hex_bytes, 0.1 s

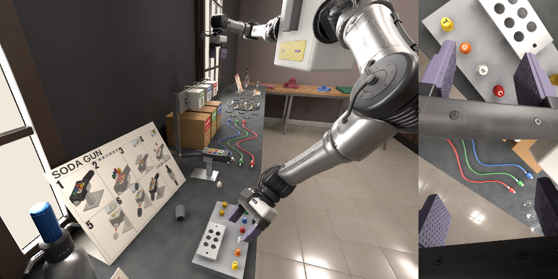R 49 39 1239, -4 100 -4, -57 1 82, 94. L 96 466 399, -61 73 -30, -44 -1 90, 65. Base. Camera 549, 0 42 91, 100 -1 0

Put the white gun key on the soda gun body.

8008008008008008000007DD800821800800800B85800800800
